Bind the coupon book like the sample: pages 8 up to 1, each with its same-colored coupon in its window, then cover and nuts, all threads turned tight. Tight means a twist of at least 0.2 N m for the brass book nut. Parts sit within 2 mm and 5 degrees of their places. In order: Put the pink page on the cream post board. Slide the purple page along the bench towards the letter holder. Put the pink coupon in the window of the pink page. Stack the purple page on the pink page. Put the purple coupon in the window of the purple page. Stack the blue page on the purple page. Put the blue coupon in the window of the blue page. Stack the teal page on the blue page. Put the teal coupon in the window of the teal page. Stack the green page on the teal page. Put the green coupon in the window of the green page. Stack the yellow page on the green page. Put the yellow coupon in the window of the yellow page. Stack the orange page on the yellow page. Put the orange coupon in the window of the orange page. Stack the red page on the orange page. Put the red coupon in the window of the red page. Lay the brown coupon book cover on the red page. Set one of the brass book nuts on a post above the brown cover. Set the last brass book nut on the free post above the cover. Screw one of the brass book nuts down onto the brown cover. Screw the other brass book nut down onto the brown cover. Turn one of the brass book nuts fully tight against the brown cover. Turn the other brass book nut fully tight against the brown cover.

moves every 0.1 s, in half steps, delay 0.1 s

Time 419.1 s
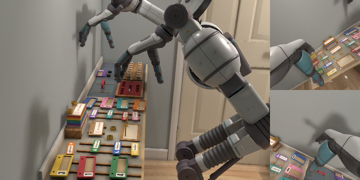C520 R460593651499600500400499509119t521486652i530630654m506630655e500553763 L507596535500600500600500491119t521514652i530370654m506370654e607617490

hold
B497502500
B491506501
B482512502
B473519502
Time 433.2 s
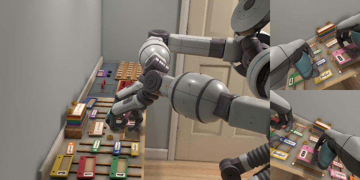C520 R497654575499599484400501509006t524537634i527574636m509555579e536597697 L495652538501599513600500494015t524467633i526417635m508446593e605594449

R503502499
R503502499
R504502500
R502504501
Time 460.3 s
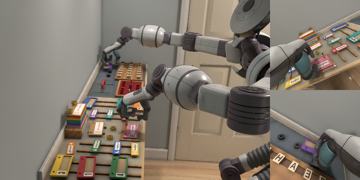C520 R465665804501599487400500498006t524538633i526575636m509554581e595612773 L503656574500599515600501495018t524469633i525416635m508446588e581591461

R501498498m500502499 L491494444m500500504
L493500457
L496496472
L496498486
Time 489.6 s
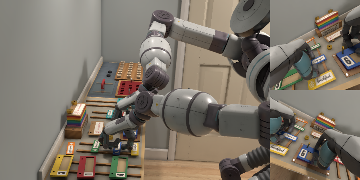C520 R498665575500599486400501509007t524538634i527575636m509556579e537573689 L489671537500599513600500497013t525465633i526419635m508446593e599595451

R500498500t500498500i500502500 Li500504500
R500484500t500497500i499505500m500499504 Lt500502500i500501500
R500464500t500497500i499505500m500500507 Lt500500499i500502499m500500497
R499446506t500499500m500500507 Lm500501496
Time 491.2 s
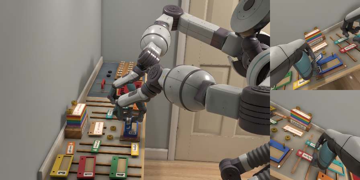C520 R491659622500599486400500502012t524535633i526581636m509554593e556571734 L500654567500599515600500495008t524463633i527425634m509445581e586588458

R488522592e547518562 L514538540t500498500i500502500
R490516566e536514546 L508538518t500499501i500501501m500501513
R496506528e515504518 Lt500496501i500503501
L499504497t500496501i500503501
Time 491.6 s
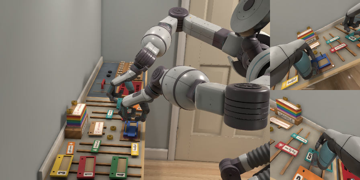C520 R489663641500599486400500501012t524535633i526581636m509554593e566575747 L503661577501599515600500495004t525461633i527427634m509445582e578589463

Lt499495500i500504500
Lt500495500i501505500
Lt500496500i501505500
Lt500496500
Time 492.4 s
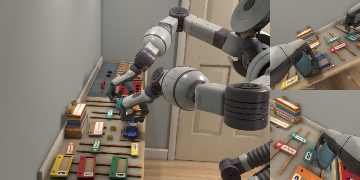C520 R488663641500599486400500501012t524535633i526581636m509554593e567575747 L503658577501599515600500495001t524457634i527427635m509445593e580588462

L499478451498500499500t500511501i499490500
L497488438
L496494440t500503499
L496490459
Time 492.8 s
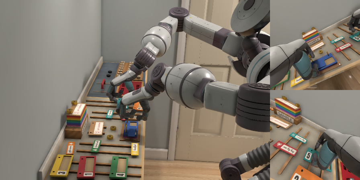C520 R489663641500599486400500501012t524535633i526581636m509554593e567575747 L503654567501599514600500495018t524468635i526416635m509445593e587587457

L499488478t500500499
L500492493497500501500e504506498
hold
L500502500500500500500
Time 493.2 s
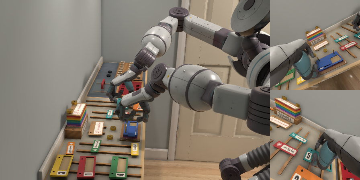C520 R489663641500599486400500501012t524535633i526581636m509554593e567575747 L502652561501599514600500495018t524469633i526415635m509445593e592588455

hold
hold
hold
R502488492t500498500i500502500 L499498478
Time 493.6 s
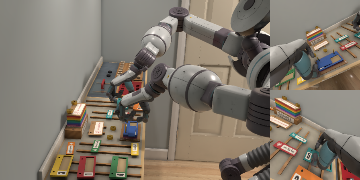C520 R489663641500599486400500501012t524535633i526581636m509554593e566575747 L502653561501599514600500495019t524469633i526415635m509445593e592589455

R505476480t500496500i499504499 L496498451
R511474449 L496496419
R517478420t500498500e461480447 L497494399
R521482401500502500500i500501500e450476427 L495494398
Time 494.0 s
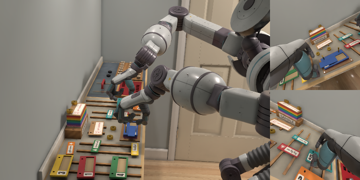C520 R490659636500599486400500501016t524532633i525584635m509554593e565573745 L502652552501599514600500495019t524469633i526415635m509445593e600590451

R522482395e447478416 L494494411
R523482393500504500500e448482414 L495496437
R523480393500504500500e451480409 L497498461
R523484393500504500500e454482404 L499500481
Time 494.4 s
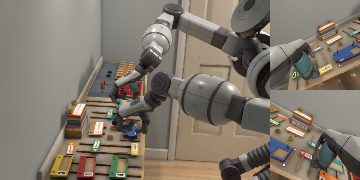C520 R495655611499599486400500504017t524532633i525585635m509554593e551567723 L501651531501599514600500495019t524469633i526415635m509445593e615595446

R523486393500504500500e458486401
R524492391500504500500e461494401
R523494393500504500500e465494397
R522502402e471498402
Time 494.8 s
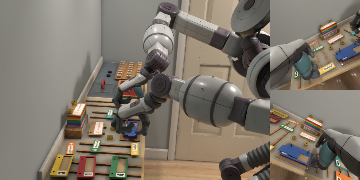C520 R500652590499599486400500507017t524532633i525585635m509554593e544565707 L501651530501599514600500495019t524469633i526415635m509445593e615595445

R519508412e477504413
R515526439
R507538467
R503536488
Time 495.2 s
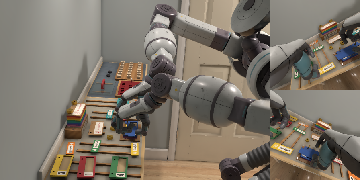C520 R504655572499599486400500508017t524532633i525585635m509554593e539566688 L501651530501599514600500495019t524469633i526415635m509445593e615595445

R501526498
R500512500
hold
R500500500
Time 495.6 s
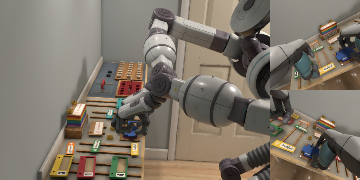C520 R504661570499599486400500508017t524532633i525585635m509554593e537570686 L501651530501599514600500495019t524469633i526415635m509445593e615595445

L500500500
hold
hold
R501510498e500498493
R502520497
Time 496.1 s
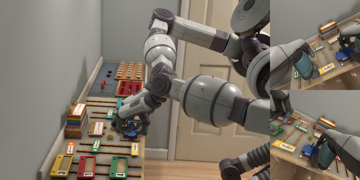C520 R504661570499599486400500508017t524532633i525585635m509554593e537570686 L501651530500599514600500495019t524469633i526415635m509445593e615595445

R501520498
R500516500t500502500i500498500
R500510500t500505500i500495500
hold
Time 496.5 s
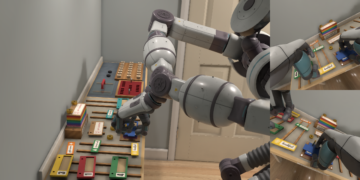C520 R505665570499599486400500508016t524533633i525584635m509554593e537572685 L501651530501599514600500495019t524469633i526415635m509445593e615595445

R500500500502500501500i500495500
Ri500495500
Rt500501500i501495500
Rt500498499i500499499
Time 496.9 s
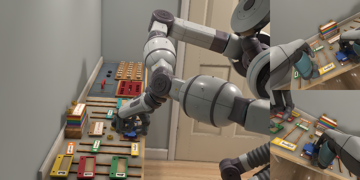C520 R505665570499599487400500508010t524536634i526579636m509554593e536572684 L501651530500599514600500495019t524469633i526415635m509445593e615595445

Rt501501498i501498498m500500496
R501498498i500499498
R503488499t501504499i501497499
R503476499m500500496
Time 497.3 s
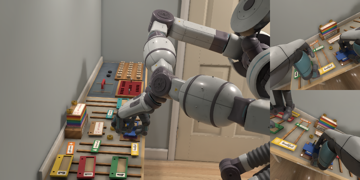C520 R505664570499599487400500507010t525536633i526579635m509554589e537572684 L501651530501599514600500495019t524469633i526415635m509445593e615595445

R502476501m500500496
R502482501t500503499m500500496
R500490500m500500496
hold
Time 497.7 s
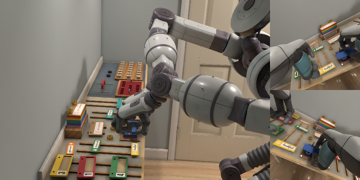C520 R505660570499599487400500507010t525535633i527578635m509554584e537570685 L501651530500599514600500495019t524469633i526415635m509445593e615595445

Rm500500497
hold
hold
R500480500e505480499 L489496507501504505500
R500458500498500499500 L476494514503508511500
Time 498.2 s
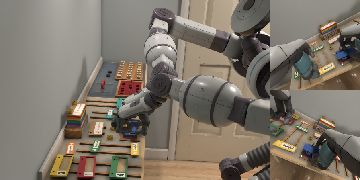C520 R505659570499599487400500508010t525535633i527578635m509554581e538568685 L500650530499599514600502494019t524469633i526415635m509445593e615595445

R496440502494502494500 L470492520504510514500
R493438508490502490500e512482535 L468490523504512516500
R488446512483504481500 L463486527505514519500
R486462515477506475500 L461486528507514520500
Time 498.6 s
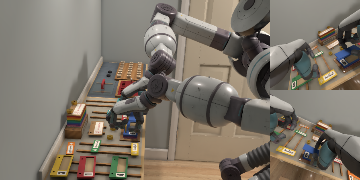C520 R504646571506598479401508509010t525535633i527578635m509554581e540564692 L492648535489598518598514485019t524469633i526415635m509445593e612594446

R484478519474506473500 L460484530506516522500
R482482519474506473500 L460482532507516525500
R484484519474506473500 L464480534507518525500e484506504
R485486517474506473500e508538551 L465480535506520526500e485506505
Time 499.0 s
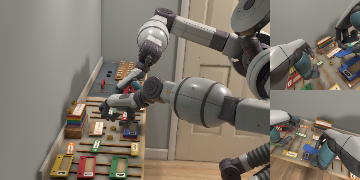C520 R502641573522590463404527510010t525535633i527578635m509554581e541571702 L484644542477595523593529476019t524469633i526415635m509445593e609594447

R484490519475506472500 L465478535507520527500e484508507
R483488518474506473500 L468474539508522530500e483502506
R487494518474506473500 L473478542506522529500e480500507
R485492517474506473500 L476476541506522529500e479502509
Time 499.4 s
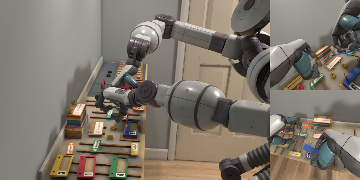C520 R499638576537576446412547507010t525535633i527578635m509554581e543580713 L476639550462587532580548463019t524469633i526415635m509445593e605595449

R485494517475506472500 L482476543506524529500e479504509
R486494515474506473500 L485474542506524529500
R488492516474506473500 L490474541509524528500
R488494516472506472500 L496478542509526528500
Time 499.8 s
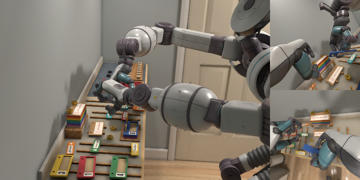C520 R497636579547555431424565500010t525535633i527578635m509554581e544591720 L472633560451576543560565453019t524469633i526415635m509445593e600595451

R486494515474506473500 L499478541506526529500
R489496515474506473500 L505480540506524529500
R489494515474506473500 L510482538507524527500
R489494515474506473500 L513484533507524525500
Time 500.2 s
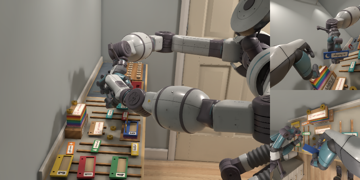C520 R494633582553527420440579488010t525535633i527578635m509554581e547607726 L473627571445561558532579447019t524469633i526415635m509445593e594594453

R489492515475506472500 L516484532507524525500
R489492515475506472500e512550512 L519488532507524525500
R487492514474506473500e513550510 L522492526506524522500
R489492515474506473500e516554509 L524492523507524520500
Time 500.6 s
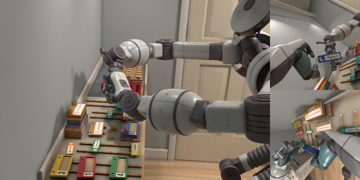C520 R492630585553504415455586476010t525535633i527578635m509554581e549615728 L476624577446549568510584447019t524469633i526415635m509445593e590594455

R488490516474506473500e517554507 L525490521507522520500
R487490518474506473500e517552507 L524494519506520517500
R488490516476506477500 L523496516505518515500
R489490515483504481500 L521498515505516515500
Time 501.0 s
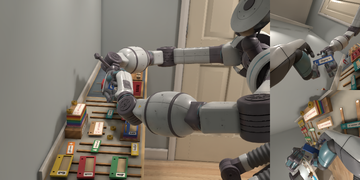C520 R489626589547478414471587461010t525535633i527578635m509554581e552626729 L482622582451539578490586451019t524469633i526415635m509445593e587594457

R491488511488502488500 L521498512504514514500
R492488509494502494500 L518498508504512509500
R494494506 L511498504503508506500
R496496502498500499500
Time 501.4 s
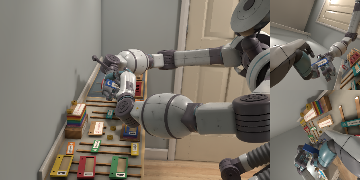C520 R487623591543469415476587456010t525535633i527578635m509554581e554631730 L487621585456532584477586455019t524469633i526415635m509445593e584595458

R500500500
hold
hold
hold
L487502502
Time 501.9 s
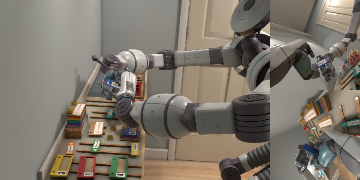C520 R487623591543468416477586455010t525535633i527578635m509554581e554631730 L487621585456532584476586455019t524469633i526415635m509445593e584595458

L476506502501502498500
L468508502
L469506505
L475504504
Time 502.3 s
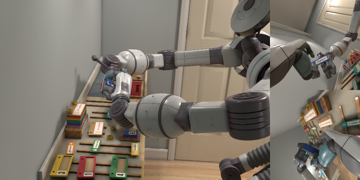C520 R487623591543468416477586455010t525535633i527578635m509554581e554631730 L481622585457532585477587456019t524469633i526415635m509445593e580595461

L485502503500500500500
L493502500
hold
hold
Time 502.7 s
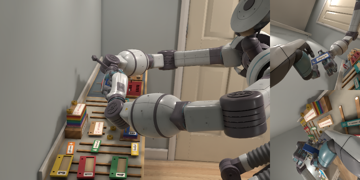C520 R487623591543468416477586455010t525535633i527578635m509554581e554631730 L479623586457532585477587456019t524469633i526415635m509445593e577595463

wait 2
L504500505500502500500
L510500510
L516502516498502499500
L518502517498502499500
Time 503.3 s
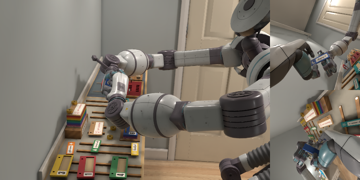C520 R487623591543468416477586455010t525535633i527578635m509554581e554631730 L480623587458532585476587456019t524469633i526415635m509445593e577595463

L512502516
L503504515
L497504512
L495502509t500498500i500502500
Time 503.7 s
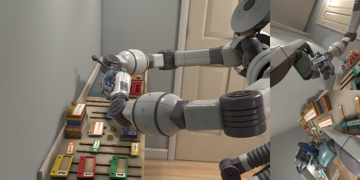C520 R487623591543468416477586455010t525535633i527578635m509554581e554631730 L482623590459532585476587456019t524469633i526415635m509445593e576595463

L498500503t500495500i501505500
hold
Li501505500
Lt500498500i500505500
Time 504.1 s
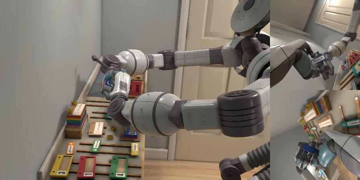C520 R487623592543468416477586455010t524535633i527578635m509554581e554631730 L482624591459532585476587456013t524465633i526419635m509445593e576595464

Lt500501500i500505500
Lt500504500i500502500
Lt500500499i500502499m500500499
Lt500498499i501503498m500501496
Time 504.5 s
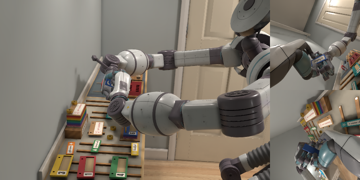C520 R487623591543468416477586455010t524536633i527578635m509554581e554631730 L482624591459532585476587456011t524465633i526422636m509445593e576595464

hold
Lt500496499i501504498m500500496
Lt500497499m500500496
Lm500500496
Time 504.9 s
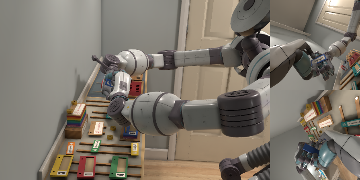C520 R487623591543468416477586455010t524536633i527578635m509554581e554631730 L482624591459532585476587456010t524465633i526422636m509446589e576595464

Lm500500496
hold
Lm500500496
hold
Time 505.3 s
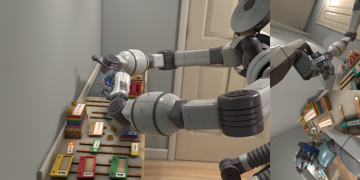C520 R487623591543468416477586455010t524536633i527578635m509554581e554631730 L482624591459532585476587456010t524465633i526422636m509446585e576595464

Rt501503499i500497499m500501499
Rt500501500i500499500m500501500 Lm500499498
Rt500499500i500501500m500499500
Rm500499501
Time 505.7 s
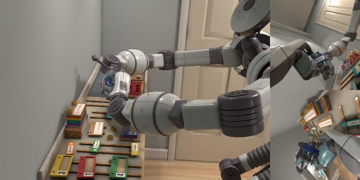C520 R487623591543468416477586455011t524535633i527578635m509555581e554631730 L482624591459532585476587456011t525465633i526422636m509445581e576595464

Rt500498500i500502500 Lt500498499
Rt500498500 Lm500500501
R497500501t500496500i499504500
R489506515t500495500i499507500m500500503
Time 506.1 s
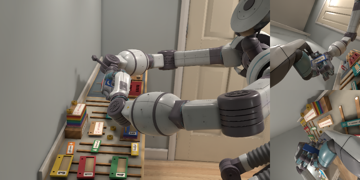C520 R487623591543468416477586455013t524533633i527580635m509554582e554631730 L482624591459532585476587456011t524465633i526422636m509445581e576595464

R480512535502498501500t501495500i499508500m500500507
R473518554508498507500t500498500i499504500m500500508
R473518563513496514500t500501500i499500500m500500507e506478517 L499500502t500499499i500503499m500500502
R485514558517494522500t500502500m500500504e504464521 L496502507497496494500
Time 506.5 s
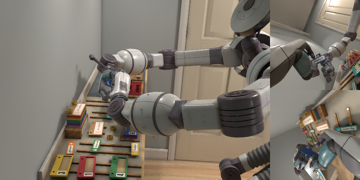C520 R482627602546474415473587459021t524529633i525587635m509554590e555629732 L481624591459532585476587456011t524465633i526422636m509445582e575595464

R494512550522494526500m500500503 L492504509496492486500m500500503
R502508540525492528500t500504500i500496500 L491504511494492483500
R502508536525492528500t500504500i501496500 L490508513493490480500
R504506533525492528500t500504500 L489508515492488477500
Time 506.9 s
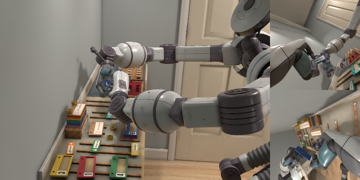C520 R482630611553499415457586472015t524533633i526583635m509554593e556621736 L479625594458541581490587451011t524465633i526422636m509445584e575593464

R505506531525492528500t500499500i500500501 L489512515491486476500
R503504530527494529500t500500499i500498499m500500499 L492510514490484473500
R504504528527494529500t500499500i500499500m500501500e506454517 L493512512489482471500
R506504526525492528500t500501500i500499500e505456515 L496514511489482471500
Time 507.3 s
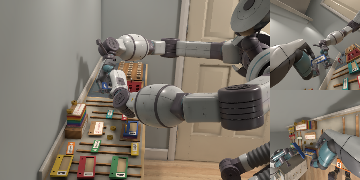C520 R483633618554527420440579485014t524533633i526581635m509554592e558612740 L477629597460555573514583445011t525465633i526422636m509445585e576589465

R506504526525492528500t500501500i500498500m500500499e509458517 L498518508489482471500t500498499
R506506526526492527500t500501500i500500501m500500501 L499520506490480469500t500499499
R506504526525494528500i500499500m499500500 L502520504489478468500
R507504525525494528500t500501500i500501500m500500501 L506520501489478468500
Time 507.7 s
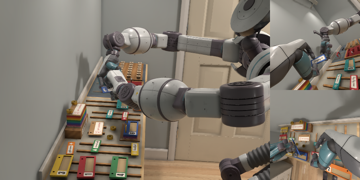C520 R484635623551549429427568494012t524534633i526580635m509554592e559606743 L477633598464567564537574443011t525465633i526422636m509445585e576588464

R507506525525492528500 L510520499489478468500
R508506523525492528500 L513522494489476468500
R507506525525492528500 L515522490488474470500
R508506526525492528500e516466516 L520522486488474470500
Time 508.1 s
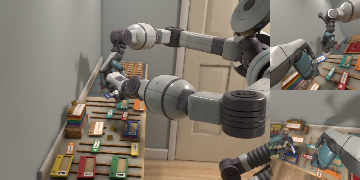C520 R485638630540574445412548502012t524535633i526581635m509554593e563599748 L480639597473582551566554448011t525465633i526422636m509445585e578597462

R510508527526494527500e516470516 L522520485488474472500
R509508528525494528500e518476517 L526520483487474474500
R509512528525492528500 L530522480487474474500
R509512528525492528500 L529518478487474474500
